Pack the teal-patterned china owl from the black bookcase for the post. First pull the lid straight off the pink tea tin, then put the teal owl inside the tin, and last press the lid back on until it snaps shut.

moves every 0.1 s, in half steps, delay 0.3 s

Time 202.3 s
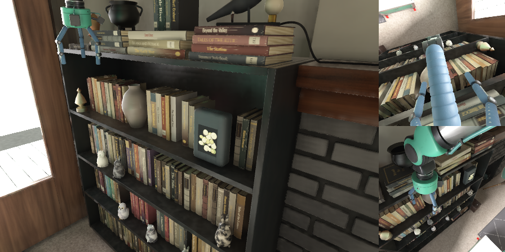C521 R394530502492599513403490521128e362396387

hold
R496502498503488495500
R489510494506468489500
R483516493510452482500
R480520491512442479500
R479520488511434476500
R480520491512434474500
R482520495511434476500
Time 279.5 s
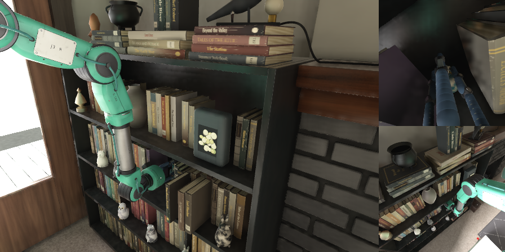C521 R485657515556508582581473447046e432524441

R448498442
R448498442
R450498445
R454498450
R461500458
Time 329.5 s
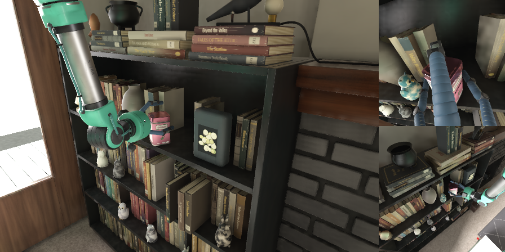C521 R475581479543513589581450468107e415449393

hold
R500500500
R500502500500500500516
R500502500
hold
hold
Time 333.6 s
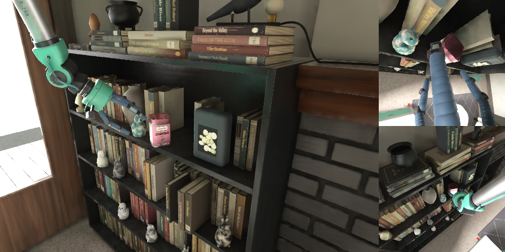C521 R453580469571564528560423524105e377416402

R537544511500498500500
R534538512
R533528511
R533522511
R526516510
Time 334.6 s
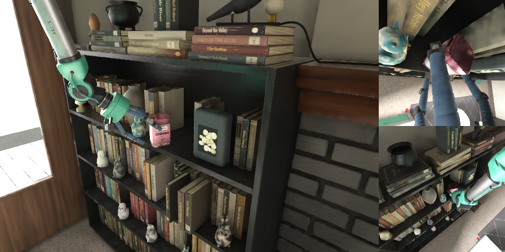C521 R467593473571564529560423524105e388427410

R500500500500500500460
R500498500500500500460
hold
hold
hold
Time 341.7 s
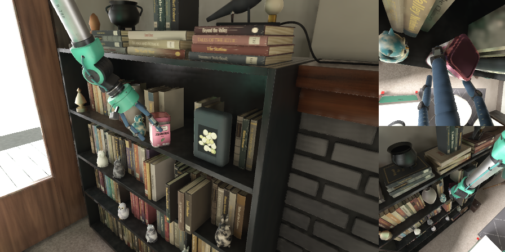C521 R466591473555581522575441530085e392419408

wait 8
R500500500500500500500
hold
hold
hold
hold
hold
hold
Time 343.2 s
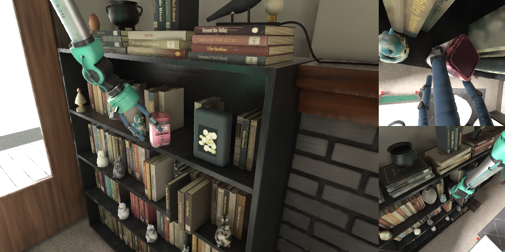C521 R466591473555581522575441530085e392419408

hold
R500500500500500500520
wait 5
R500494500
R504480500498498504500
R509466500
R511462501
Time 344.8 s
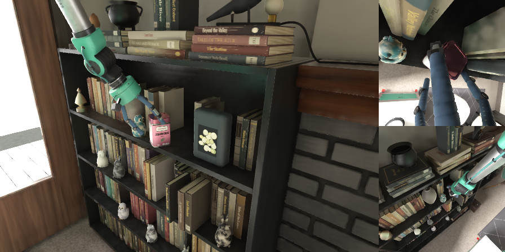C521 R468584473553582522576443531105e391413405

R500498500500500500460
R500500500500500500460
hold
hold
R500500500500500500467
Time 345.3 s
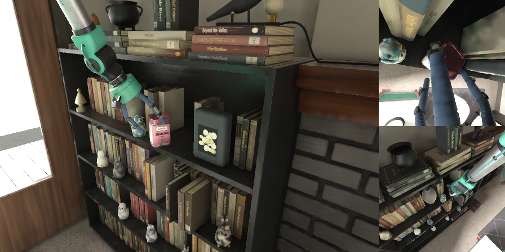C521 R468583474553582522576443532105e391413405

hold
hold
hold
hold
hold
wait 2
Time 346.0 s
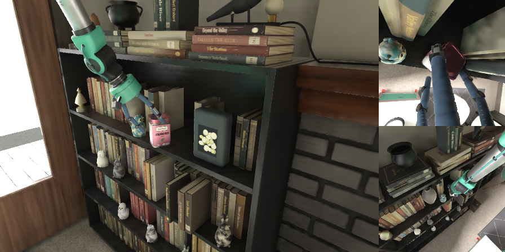C521 R468583474553582522576443531094e391413405

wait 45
R500482500
R500462500
R498456499
R500466500
R502482501
hold
hold
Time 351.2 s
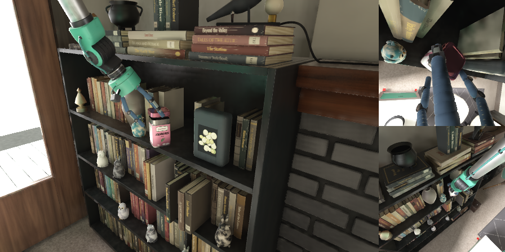C521 R468577474553582522576443532094e389409402

hold
hold
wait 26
R520498479
R544498461
R563498443
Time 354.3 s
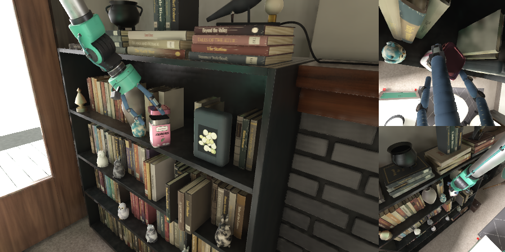C521 R468575474553582521576443532094e388407401

R570500438
R572502435
R570510438
R548542458
R524574477
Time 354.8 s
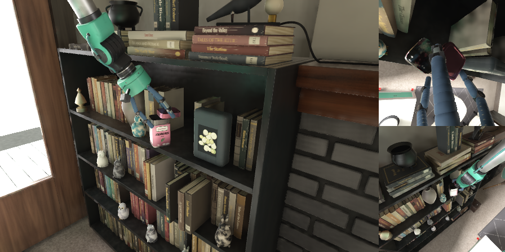C521 R480575463552582522576443532094e394407395

R509588491
R501584498
R497576501
R496566503
R497550501
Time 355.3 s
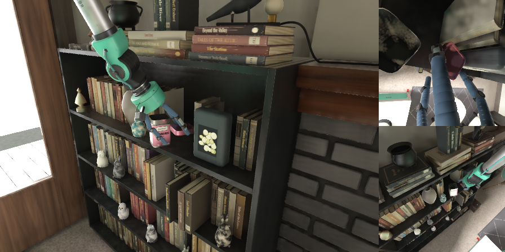C521 R492588453553582521576443532094e404418394

R497538501
R498530499
R498524499
R500512500
hold
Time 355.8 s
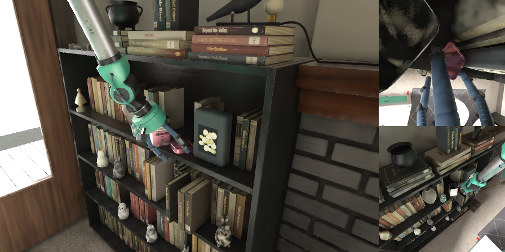C521 R492605453553582521576443532094e409430399

R500500500
hold
hold
hold
hold
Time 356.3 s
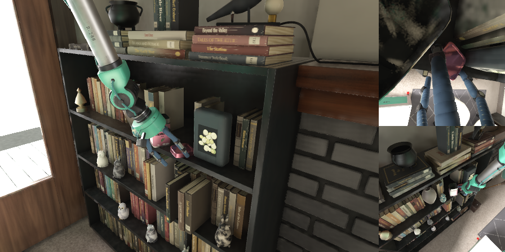C521 R492608453553582522576443531094e410433400

hold
R500500500500500500511
hold
hold
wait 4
R489486494
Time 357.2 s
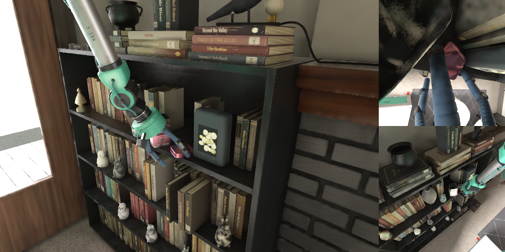C521 R492608453553582522576443531105e410433400

R474466486
R465450481504500497500
R467444482507498495500
R472440485512496491500
R476438489517494486500
R479436493519492486461
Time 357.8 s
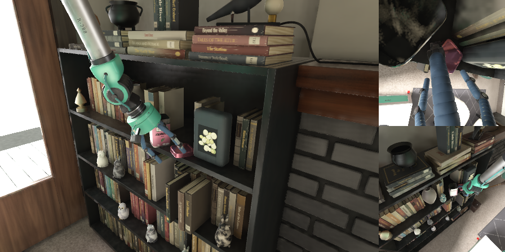C521 R488603451553582522575442531105e405427396

R474430497524492486500
R463424505526490489500e440478440
R453436524527486501500e453476452
R448454540526482512500e470478468
R445468547523482520500
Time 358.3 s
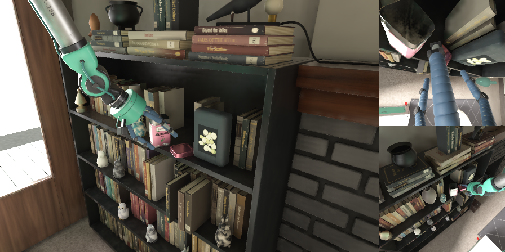C521 R480584448561569538566429524105e388421379

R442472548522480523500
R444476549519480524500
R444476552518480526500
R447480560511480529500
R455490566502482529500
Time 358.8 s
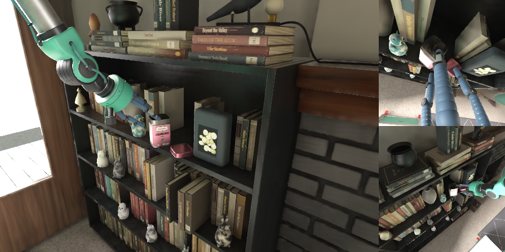C521 R467572456550563559569430517066e380414371

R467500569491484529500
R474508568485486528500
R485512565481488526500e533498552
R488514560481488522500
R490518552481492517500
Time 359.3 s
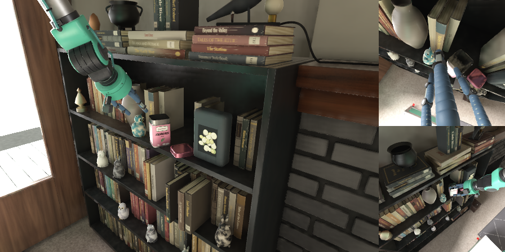C521 R453567472524567571581446524066e386408378

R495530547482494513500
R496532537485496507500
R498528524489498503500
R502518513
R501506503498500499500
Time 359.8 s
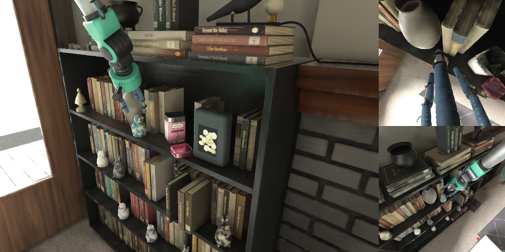C521 R449572489502582557587471540066e395408393

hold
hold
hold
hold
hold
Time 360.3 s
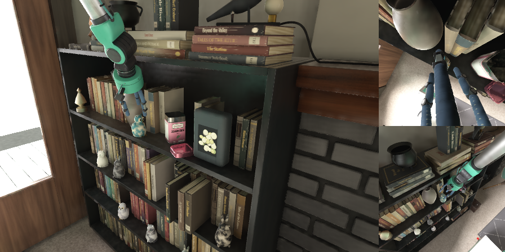C521 R448576492500585552587474542066e397410398

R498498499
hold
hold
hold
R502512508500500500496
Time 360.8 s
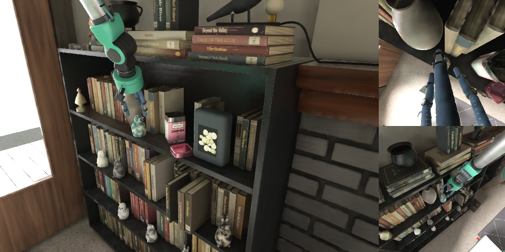C521 R448576492500585553587474542066e397410398

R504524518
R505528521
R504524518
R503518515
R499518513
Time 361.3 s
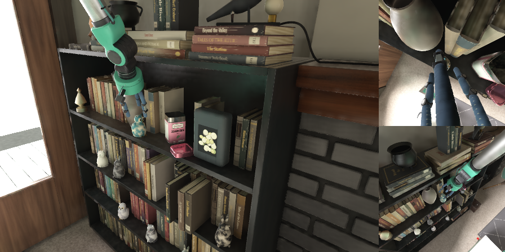C521 R449579494500585552587474542066e398412400

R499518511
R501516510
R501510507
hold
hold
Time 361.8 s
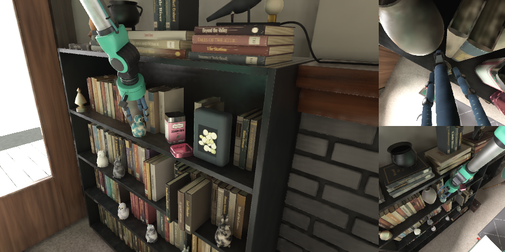C521 R449584498500585552587474542062e401416405

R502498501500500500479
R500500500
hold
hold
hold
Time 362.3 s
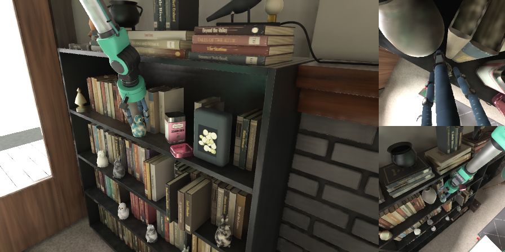C521 R449586499500585552587474542062e402417406

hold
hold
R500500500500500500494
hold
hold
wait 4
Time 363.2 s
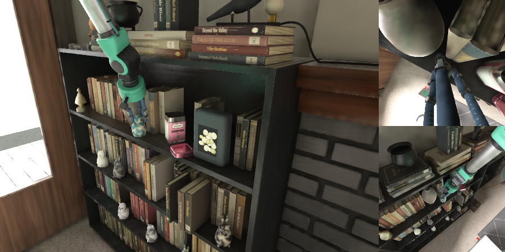C521 R449586499500585552587474542046e402417406

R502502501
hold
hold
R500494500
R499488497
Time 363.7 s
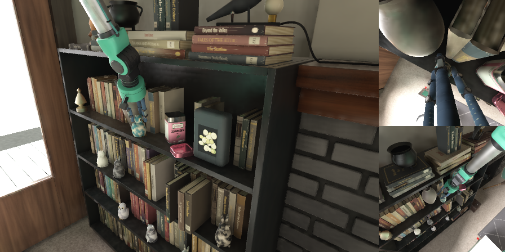C521 R449586499500585553587474542046e402417407

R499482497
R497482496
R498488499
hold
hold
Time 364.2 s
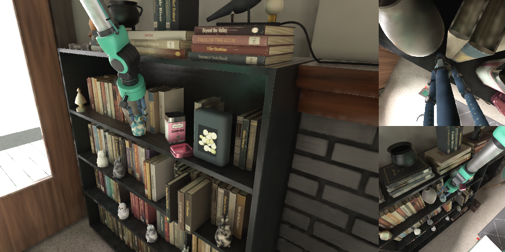C521 R449584498501585553587474542046e401416405

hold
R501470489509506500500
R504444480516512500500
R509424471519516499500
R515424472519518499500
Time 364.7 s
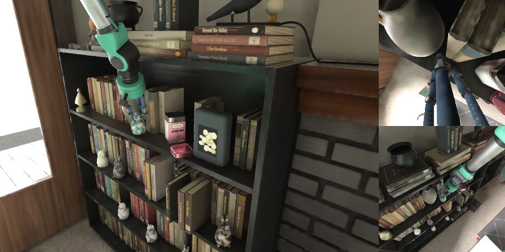C521 R449583498500585552587474542046e400415405

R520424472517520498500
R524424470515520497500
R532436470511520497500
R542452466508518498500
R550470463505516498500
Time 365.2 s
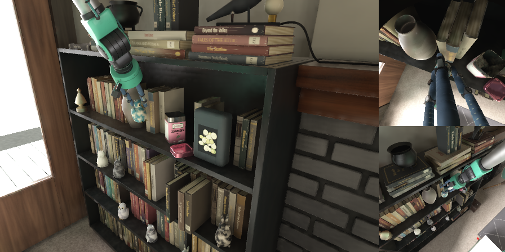C521 R452565492511575565592467523046e391407389

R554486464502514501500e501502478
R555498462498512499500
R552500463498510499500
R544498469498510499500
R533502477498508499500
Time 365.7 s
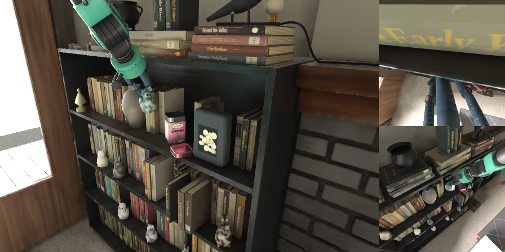C521 R464554482522570568594465506046e386403379

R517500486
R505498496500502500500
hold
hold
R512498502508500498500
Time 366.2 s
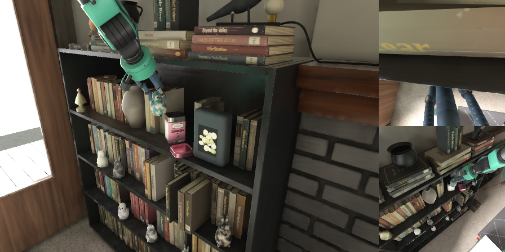C521 R474554475527571565594465500046e389404377

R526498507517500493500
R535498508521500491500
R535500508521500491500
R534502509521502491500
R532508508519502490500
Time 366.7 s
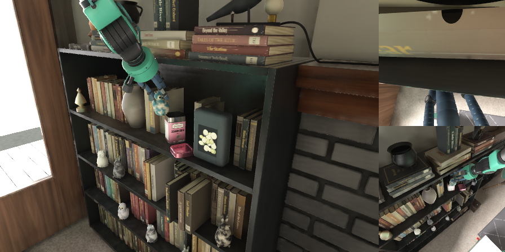C521 R477554476528567569593463497046e391406377

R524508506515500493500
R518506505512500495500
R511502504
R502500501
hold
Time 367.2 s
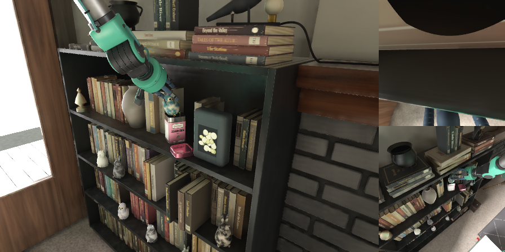C521 R485555478533551579590457490046e398415378

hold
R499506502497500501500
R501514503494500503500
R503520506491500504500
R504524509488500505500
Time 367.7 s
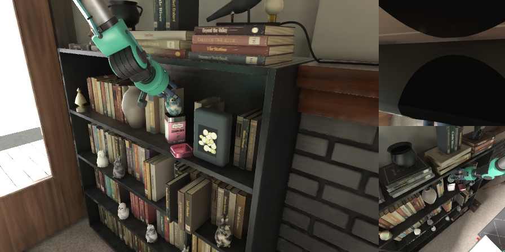C521 R487556479534549580589456489046e399416378

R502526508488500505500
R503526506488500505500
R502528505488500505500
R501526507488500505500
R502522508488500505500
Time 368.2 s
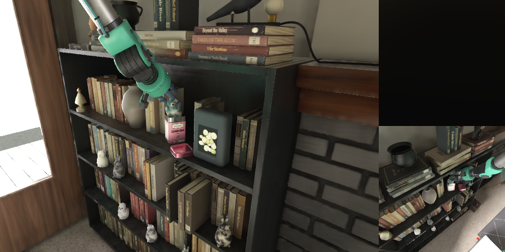C521 R487562481532557576591459493046e402417382

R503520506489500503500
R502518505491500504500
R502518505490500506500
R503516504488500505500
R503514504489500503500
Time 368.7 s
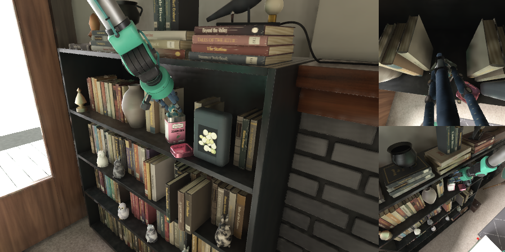C521 R488568482529566569593462497046e405418386

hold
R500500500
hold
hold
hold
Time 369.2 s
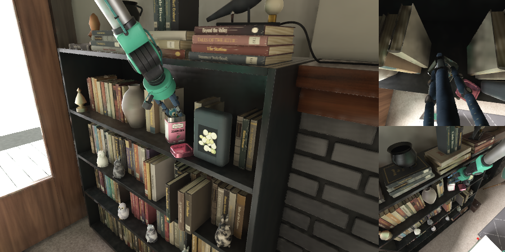C521 R489573484526573563594466501046e407418390

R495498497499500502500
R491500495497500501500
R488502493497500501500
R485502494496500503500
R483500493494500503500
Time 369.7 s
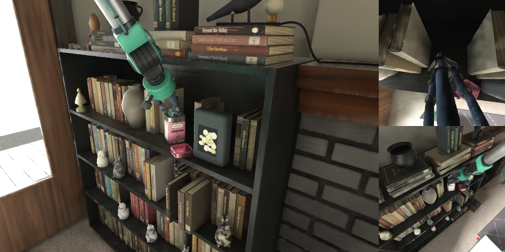C521 R488573483526574562594467501046e407417390

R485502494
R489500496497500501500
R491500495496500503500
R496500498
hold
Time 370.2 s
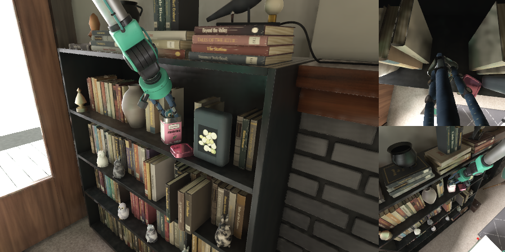C521 R484574482525576559595468502046e406416390

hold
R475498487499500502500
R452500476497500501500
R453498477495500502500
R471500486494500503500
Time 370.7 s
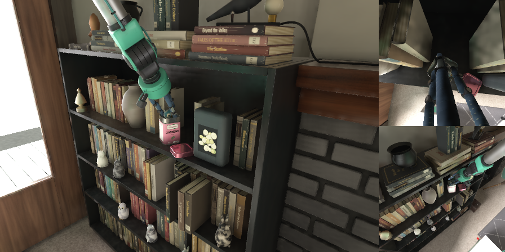C521 R483574481524578558595469502046e406415391

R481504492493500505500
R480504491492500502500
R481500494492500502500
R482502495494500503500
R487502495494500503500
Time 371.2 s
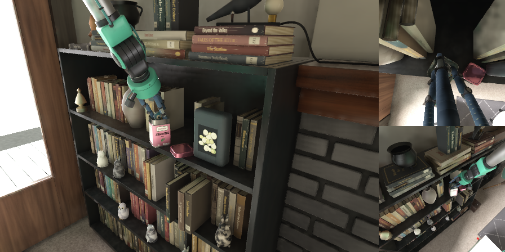C521 R474575477523581554596471504046e401411389

R491500495
R496502498497500501500
R500500500499500502500
hold
hold
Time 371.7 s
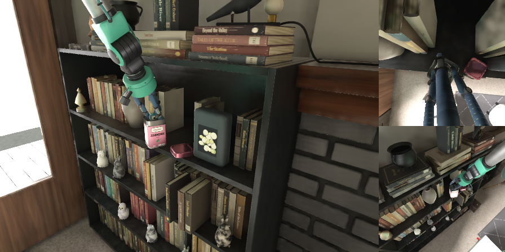C521 R470576475521584549596473505046e400409390

R501498503500496500500
R506500506498492499500
R510504508497494501500
R511504508496498503500
R513502509495500502500
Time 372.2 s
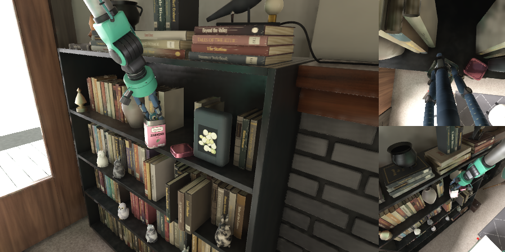C521 R470576476520585549596474506046e400409391

R515504510
R511506508497500501500
R504506505496500503500
R501506503
R499506502497500501500
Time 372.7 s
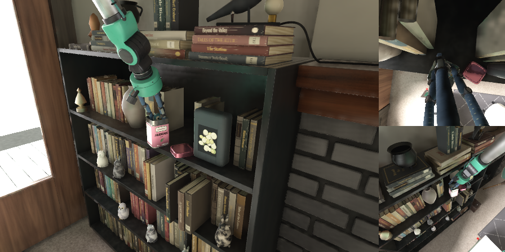C521 R474578478518587546596475510046e404410394

R499502502497500501500
hold
R500500500
hold
hold
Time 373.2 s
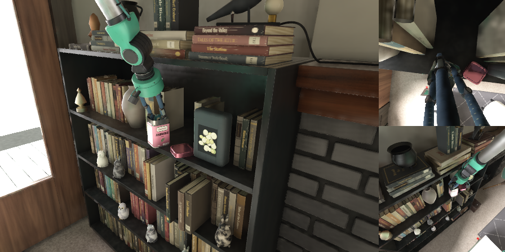C521 R474579479517588544597477511046e405411396

R500502500
R500506500497500501500
R502508501
R500498500500500500500
R499498497500500500500
hold
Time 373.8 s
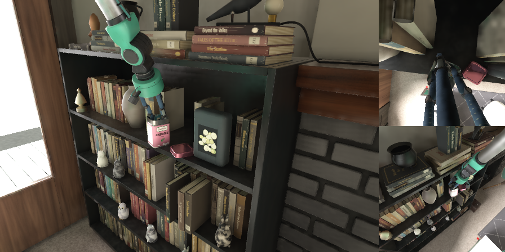C521 R474579479516589543597477511046e406411397

hold
R500500500
hold
R500500500499500502510
R501500498499500502505
